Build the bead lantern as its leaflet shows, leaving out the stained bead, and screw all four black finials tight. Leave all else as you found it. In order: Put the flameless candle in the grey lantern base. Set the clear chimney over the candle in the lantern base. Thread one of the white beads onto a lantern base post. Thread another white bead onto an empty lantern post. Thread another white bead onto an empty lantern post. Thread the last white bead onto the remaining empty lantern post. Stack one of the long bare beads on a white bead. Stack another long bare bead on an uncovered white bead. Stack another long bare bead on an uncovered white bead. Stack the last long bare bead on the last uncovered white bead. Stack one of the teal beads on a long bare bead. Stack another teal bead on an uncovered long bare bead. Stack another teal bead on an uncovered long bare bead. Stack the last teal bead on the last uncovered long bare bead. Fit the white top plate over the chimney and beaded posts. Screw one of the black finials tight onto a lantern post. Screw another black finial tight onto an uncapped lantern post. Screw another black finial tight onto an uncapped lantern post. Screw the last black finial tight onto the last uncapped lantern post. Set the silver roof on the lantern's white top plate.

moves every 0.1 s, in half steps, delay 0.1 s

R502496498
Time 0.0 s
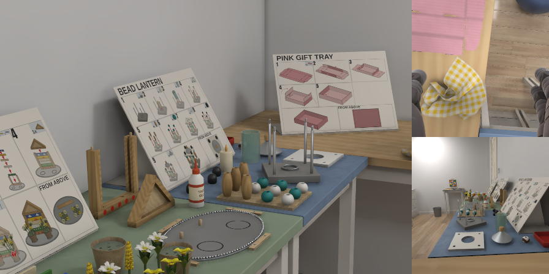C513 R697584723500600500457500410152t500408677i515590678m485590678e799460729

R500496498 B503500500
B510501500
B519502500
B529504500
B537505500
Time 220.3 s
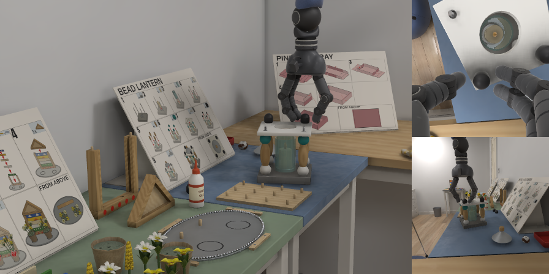C513 R564591715500600500416500555042t500467677i515531678m485531678e665478743

R504490500500404502500
R504496500500402502500
R504496500500404500500
R502498500500406500500
R500496500500404500500
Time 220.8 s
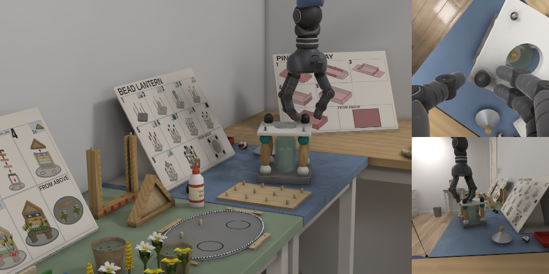C513 R565590715500600500404500471042t500467677i515531678m485531678e665470741

R502496500500402500500e496476490
R502496500500404502500
R502496500500404502500
R500496500500404500500
R500498500500402500500
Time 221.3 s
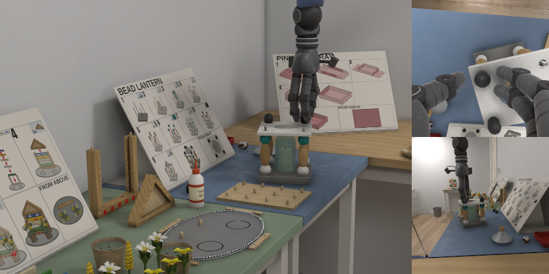C513 R564590716500600500463500407042t500467677i515531678m485531678e664464738

R498498498500402500500e490476490
R500496498500400502500
R500496498500400502500
R500496498500398500500
R500496498500398500500e488474486
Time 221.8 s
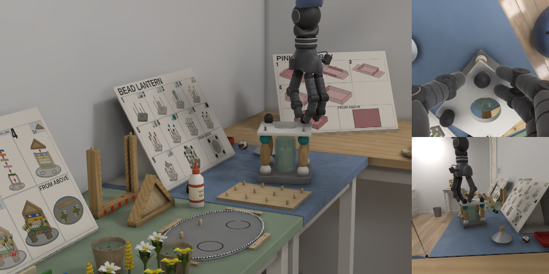C513 R564590716500600500551500414042t500467677i515531678m485531678e661457735

R500496496500400502500
R500496496500400502500
R500496496500400500500
R500496496500400500500e484474484
R500496496498400502500
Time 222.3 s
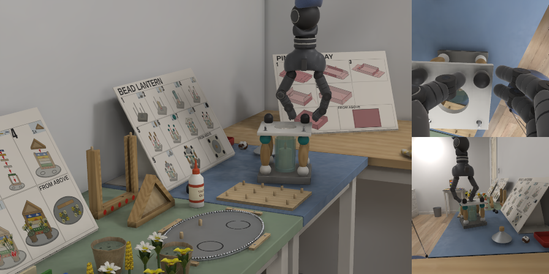C513 R563590716500600500600500499042t500467677i515531678m485531678e657448729

R504498496498400500500
R504496496500400500500
R502496496500400502500e486474480
R502496496500400502500
R504496494500400502500
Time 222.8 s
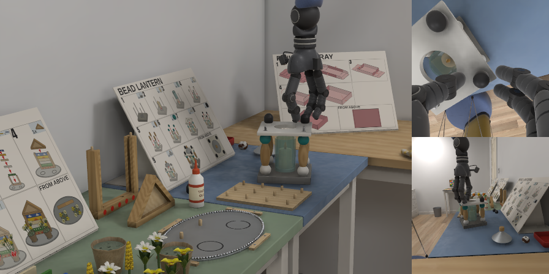C513 R563590715500600500568500573042t500467677i515531678m485531678e654442725

R504496496500400500500
R504500496500400500500
R504504496498400500500
R504504496498422500500
R502500500500460502500
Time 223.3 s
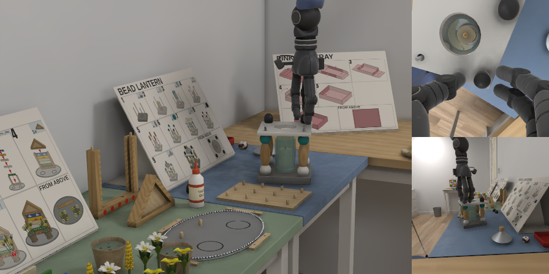C513 R564591715501600500484500599042t500467677i515531678m485531678e650435720

hold
R504496498
hold
hold
Rt500504500i500497500m500496500
Rt500505500i500496500
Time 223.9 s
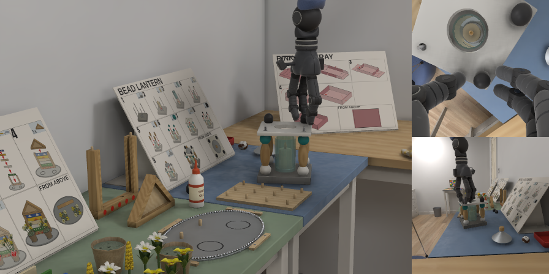C513 R564591715500600500475500597042t500467677i515531678m485531678e650434719

Rt500505500m500495500
Rt500505500i500496500m500495500
Rt500505500i500496500m500496500
Rt500505500m500496500
Rt500505500i500496500m500496500
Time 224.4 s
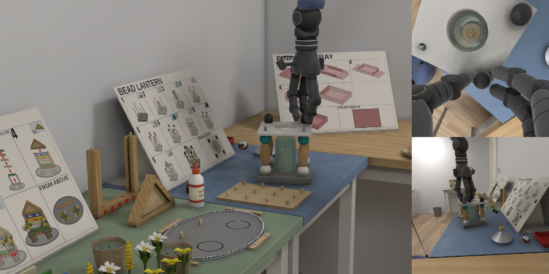C513 R564591715500600500475500597026t500476677i515525678m485524678e650434719

Rt500505500i500496500m500496500
Rt500505500m500496500
Rt500499500i500496500m500496500
Rt500499500i500496501m500496500
Rm500499500
Ri500496500m500501500
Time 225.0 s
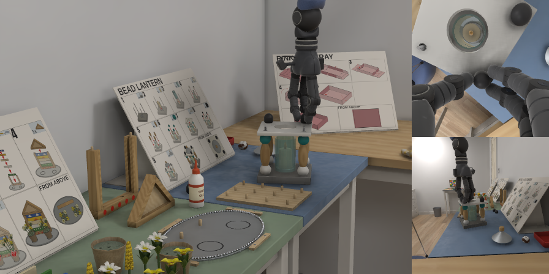C513 R564591715500600500475500597018t500478677i515519678m485519678e650434719

Ri500494500
Ri500498500
Rt500506498i500496499m500496499
Rt500509497i500494497m500493498
Rm500493498
R502498498500506500500e492502502
R500496498500540500500t500508497i500493497m500494498
R500496498500578500500t500510497i500492497m500493498
R500496500500598500500t500511496m500492497
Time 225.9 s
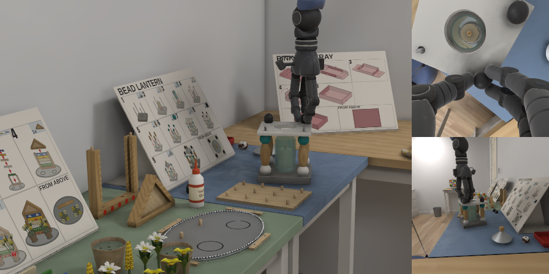C513 R563592715500600500494500600015t500480676i515516678m485518678e651436721

R500496500500602500500t500512495i500491496m500491497
R498496500500600500500t500513495i500490496m500491497
R500496500500600500500t500514495i500489496m500490497
R500496500502600498500
R500496500502600498500e504530520
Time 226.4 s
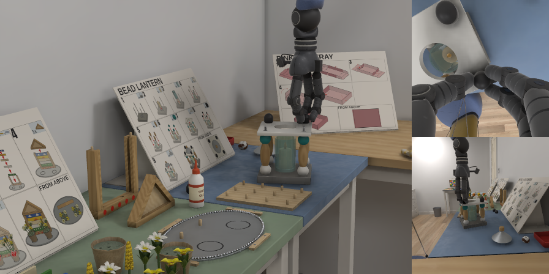C513 R563592715500600499570501571014t500480676i515516678m485517678e654443726

R500496500500602500500
R502496502500600500500
R504496502500602500500
R502498500502602500500e506530518
R504498500502600500500
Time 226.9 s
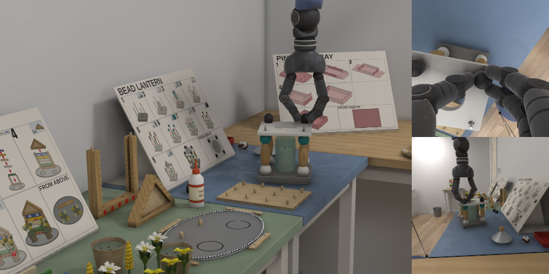C513 R563592716500600499599500487013t500481676i515516678m485517678e658451731

R504496500500600498500
R504498500500600498500
R504498498500600500500
R504496498502600500500e508530516
R506496498500602500500
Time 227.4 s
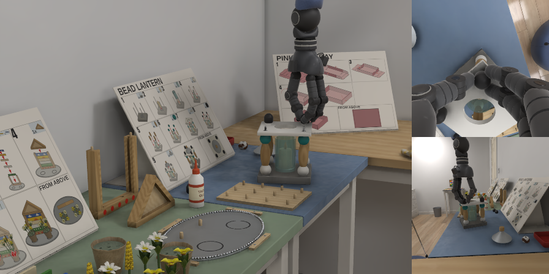C513 R564592716500600500549500413013t500481676i515516678m485517678e661458735

R504498496500602500500
R504498496500600498500e504528514
R504496496500598498500
R504498496500596500500
R502498496500596500500
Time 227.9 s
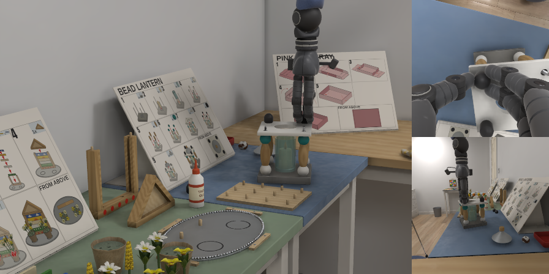C513 R564592716500600500452500412013t500481676i515516678m485517678e664466739

R502496494500596498500
R502498494500596498500e498524510
R502498494502596500500
R502496494502596500500
R500498496500596500500
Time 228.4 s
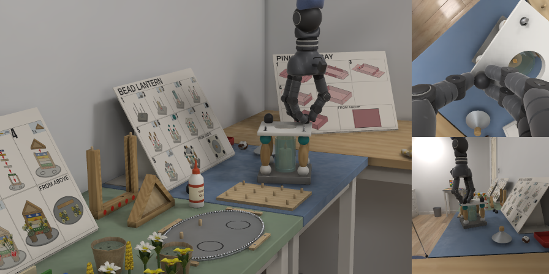C513 R564592715500600500404500473013t500481676i515516678m485517678e664471741

R500498496500598500500
R500496496500596500500
R498498496500594500500e500522508
R500498496500568500500
R500496496500532500500
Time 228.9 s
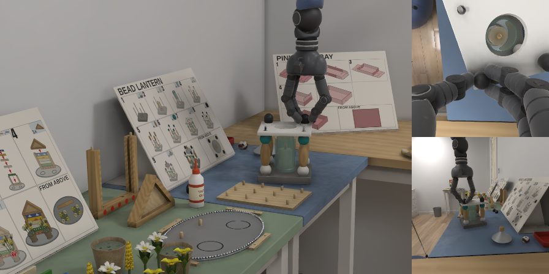C513 R564592715500600500422500562013t500481676i515515678m485517678e665478744

Rt500512495i500490496m500490496
hold
Ri500491496
Rt500505498i500496499m500496499
Rt500499500i500501500m500501500
Rt500498500i500502500m500502500
Rt500497500i500503500m500503500
Rt500497500i500504500m500504500
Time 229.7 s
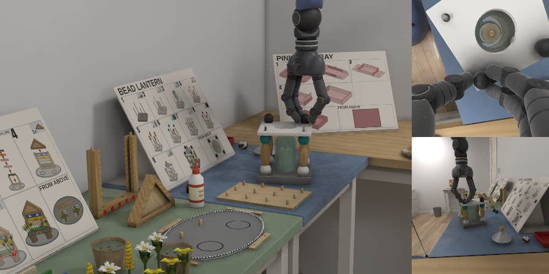C513 R564592715500600500426500568017t500478677i515517678m485519678e665478744

Rt500491500i500511500m500510500
R502498498t500490500i500513500m500513500
Rm500509500
hold
R502496498500498500500
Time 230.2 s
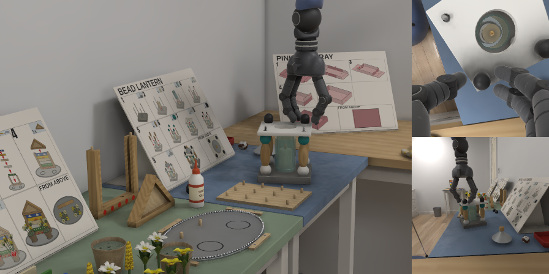C513 R564592715500600500426500568041t500468677i515531678m485532678e664478744

R502492498500472500500
R504490500500434500500
R504488500500410500500
R504492500500404500500
R502496500500404500500e500476492
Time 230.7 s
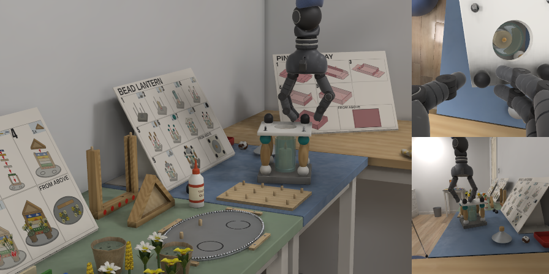C513 R564591715500600500401500516042t500467677i515532678m485532678e665474742

R502498500500404502500
R502496500500404500500
R502496500500404500500
R502496500500404500500
R502496500500404502500e498478490
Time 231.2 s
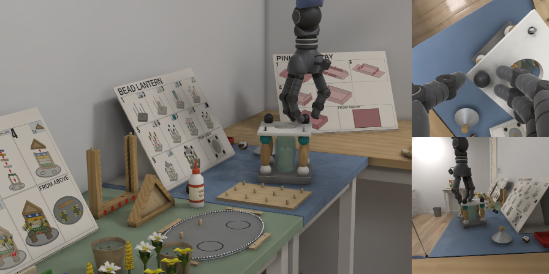C513 R564591716501600500420501441042t500467677i515532678m485532678e664469740

R502496500500404502500
R502496500500402500500
R500498500500402500500
R498498500500402500500
R500496500500400500500e492474488
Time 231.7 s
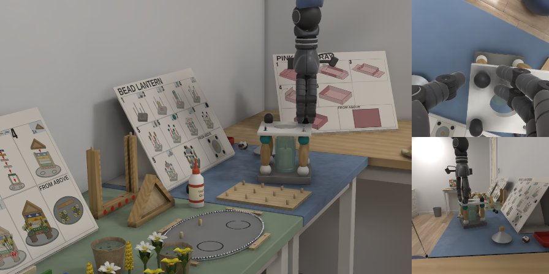C513 R564591716500600500505500400042t500467677i515532678m485532678e662461737

R500496498500400502500
R500496496500400502500
R500496496500398500500
R500496498500400500500e486474486
R498496498498400502500
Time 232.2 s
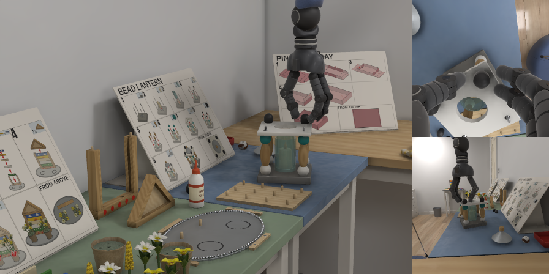C513 R564591716501600500578500437042t500467677i515532678m485532678e660455734

R500496496500400502500
R502496496500400500500
R502496496500400500500e484474482
R500496494498400502500
R502496494500400502500
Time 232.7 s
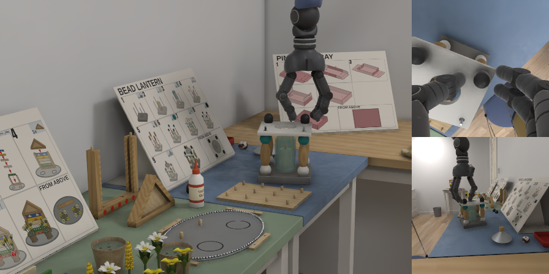C513 R563591716500600500597500525042t500467677i515532678m485532678e656447729

R504496496500400502500
R504496496500400500500
R502496496500400500500e480474480
R504498496500400500500
R504500496498400500500
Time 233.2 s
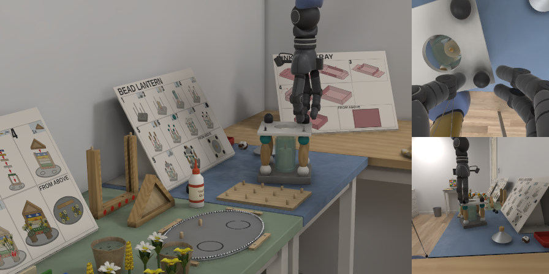C513 R563591715500600500530499595042t500467677i515532678m485532678e652438722

R506504496498398502500
R504504498500418502500
R504500498500456500500
hold
hold
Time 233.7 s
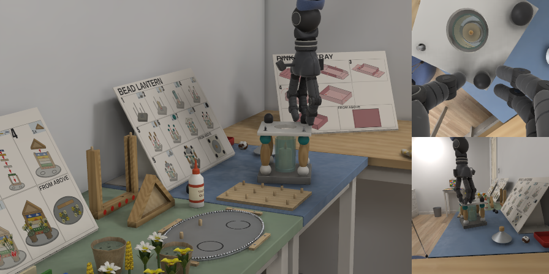C513 R564592715501600500474500597042t500467677i515532678m485532678e649435719

hold
Rt500505500i500495500m500494500
hold
Rt500505500i500495500
Rt500505500i500495500m500494500
Rt500505500i500495500m500494500
